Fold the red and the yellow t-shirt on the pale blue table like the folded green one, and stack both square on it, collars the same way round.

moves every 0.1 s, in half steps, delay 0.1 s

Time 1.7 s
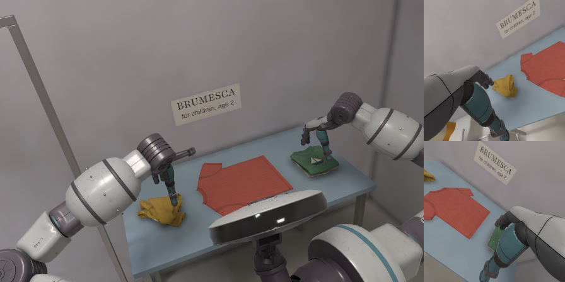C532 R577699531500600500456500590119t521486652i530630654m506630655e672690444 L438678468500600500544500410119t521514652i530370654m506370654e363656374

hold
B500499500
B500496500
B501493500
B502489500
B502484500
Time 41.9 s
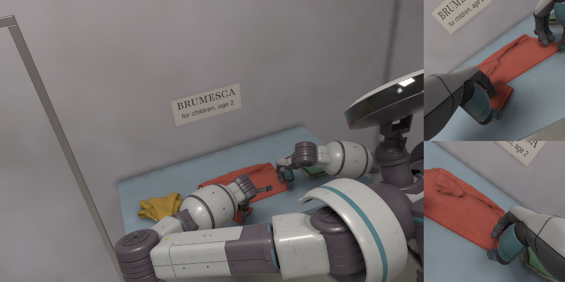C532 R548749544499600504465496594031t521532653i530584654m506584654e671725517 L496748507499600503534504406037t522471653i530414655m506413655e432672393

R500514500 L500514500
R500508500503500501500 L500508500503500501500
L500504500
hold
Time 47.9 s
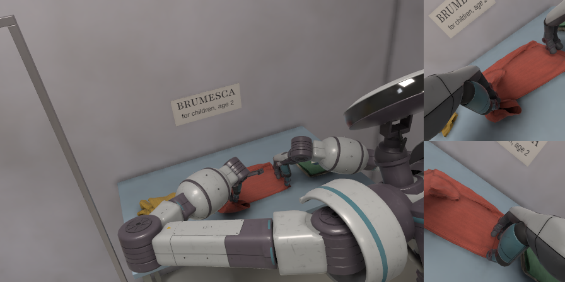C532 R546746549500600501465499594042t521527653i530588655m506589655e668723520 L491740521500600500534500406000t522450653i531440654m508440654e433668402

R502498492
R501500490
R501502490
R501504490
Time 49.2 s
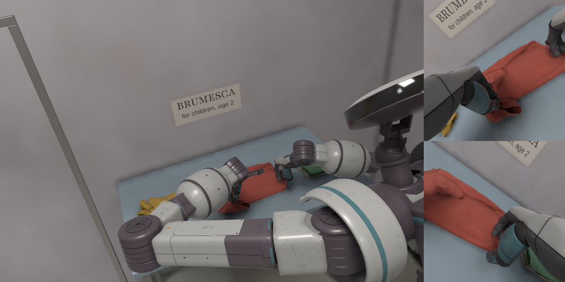C532 R546748545500600502465498594043t521526653i530590655m506589655e669724519 L491740521500600500534500406000t522450653i531440654m508440654e433668402

R500516500
R500516500
R500516500
R500514500
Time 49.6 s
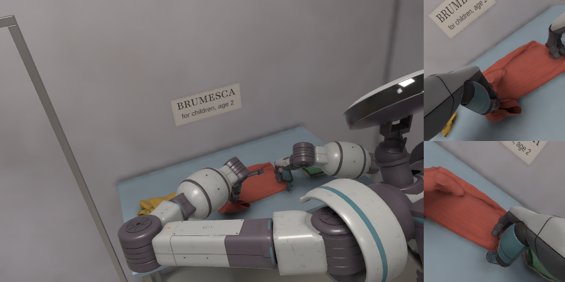C532 R546751545500600502465498594043t521526653i530590655m506589655e669725518 L491740521500600500534500406000t522450653i531440654m508440654e433668402

hold
R500504500
hold
hold
R499502503t501504500i500498500m500498500
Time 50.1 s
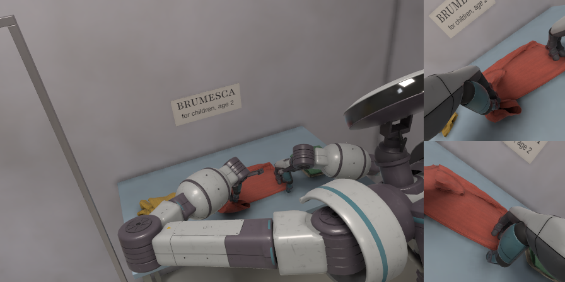C532 R546752545500600502465498594043t521526653i530590655m506589655e669725518 L491740521500600500534500406000t522450653i531440654m508440654e433668402

R500502504t501507500i500495500m500495500
R499502506i500495500m500495500
R499502506t500506500i500495500m500495500
R499502506t500505500i500495500m500495500
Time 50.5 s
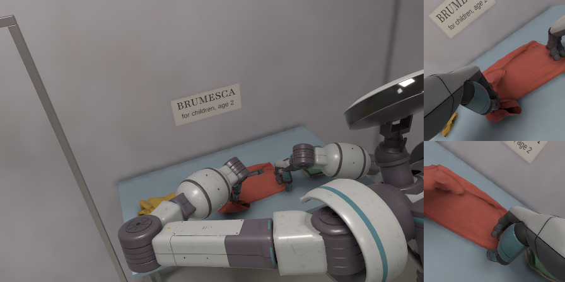C532 R546752546500600502465498594032t522532653i530585655m506584655e669725518 L491740521500600500534500406000t522450653i531440654m508440654e433668402

R498502504t500505500i500495500m500495500
R498502504t500505500i500495500m500495500
R499504506t500505500i500494500m500495500
R499504506t500505500i500494500m500495500
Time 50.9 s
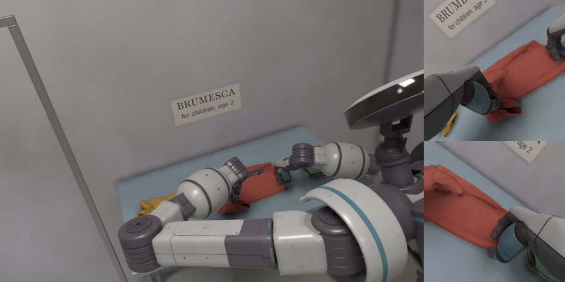C532 R546752547500600502465498594022t522537654i530579655m506578655e669725518 L491740521500600500534500406000t522450653i531440654m508440654e433668402

R499504506t500506500i500494500m500495500
R499504506t500506500i500494500m500495500
R499504506t500506500i500494500m500495500
R499504506t500507500i500494500m500495500
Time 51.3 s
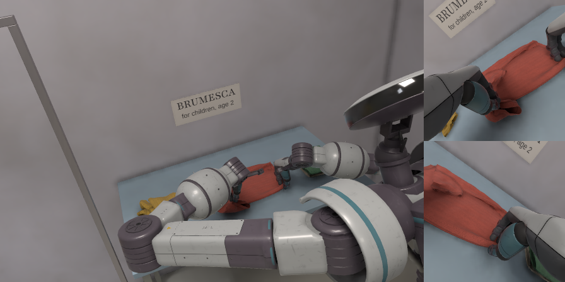C532 R545752548500600502465498594010t522542654i530572655m506572655e669725518 L491740521500600500534500406000t522450653i531440654m508440654e433668402

R497504507t500507499i500493499m500494499
Rt500507499i500493499m500494499
R498504504t500507499i500493499m500495500
Rm500496500
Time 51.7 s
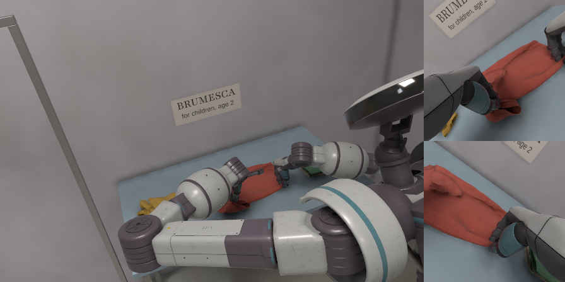C532 R545752549500600502465498594000t522546654i530566655m506566654e668725518 L491740521500600500534500406000t522450653i531440654m508440654e433668402

R499504503t500502499i500499499m500495500
Rt500506498i500497499m500499499
Rt501518494i500489496m500496497
Rt502530489i499481493m501493496
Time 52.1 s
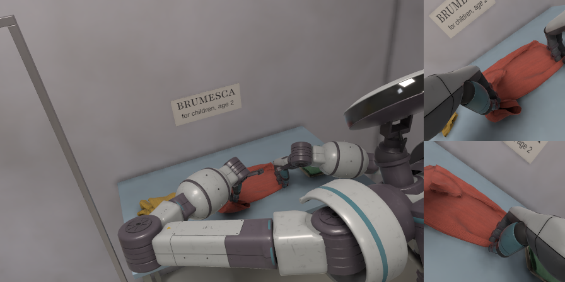C532 R545752549500600502465498594000t522546654i530566655m506564654e668725518 L491740521500600500534500406000t522450653i531440654m508440654e433668402

Rt504538484i498476489m501490495
Ri498476489
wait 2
R498500501
R499496503
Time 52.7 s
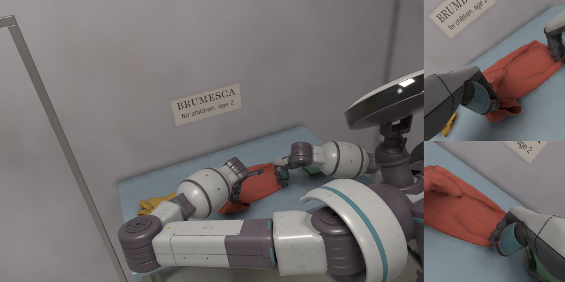C532 R545752549500600502465498594000t522548654i531566655m506562653e668725518 L491740521500600500534500406000t522450653i531440654m508440654e433668402

R499488506497500499500t504536484
R497482509
R494480513
R494486513
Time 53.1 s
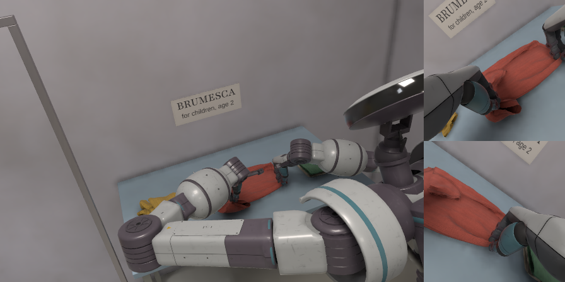C532 R544749551500600500465499594000t522548654i531566656m506562653e667724520 L491740521500600500534500406000t522450653i531440654m508440654e433668402

R496490512e494488509
R498494511
hold
hold
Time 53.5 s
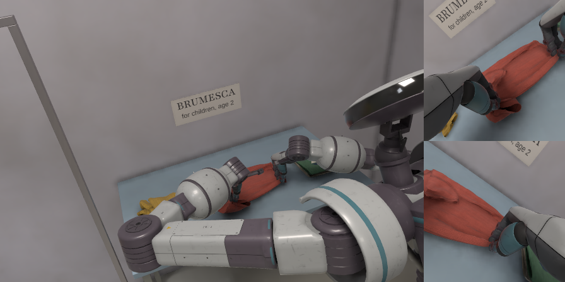C532 R544747553500600500465499594000t522548654i531566656m506562653e666722521 L491740521500600500534500406000t522450653i531440654m508440654e433667402

hold
hold
R498500501 L498498504
R499500503 L497496509
R498498504 L495492518
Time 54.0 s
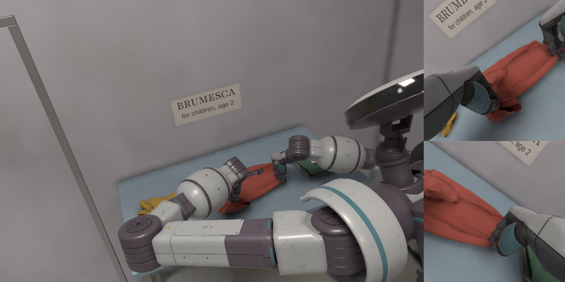C532 R543747553500600501465499594000t522548654i531566656m506562653e666722521 L490739522500600500534500406000t522450653i531440654m508440654e433667403

R499498506 L491490523e503492515
R497498507 L490488528e503488519
R498498508 L489490531e503492519
R497498507 L488494534e504498521
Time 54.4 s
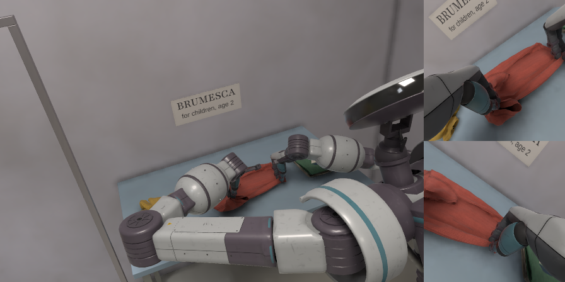C532 R543747554500600501465499594000t522548654i531566656m506562653e665721521 L489737527500600500534500406000t522450653i531440654m508440654e434666406

R498498508 L488496534e505498523
R497500509 L487498535
R497500509 L488502534
R497502507 L486504533
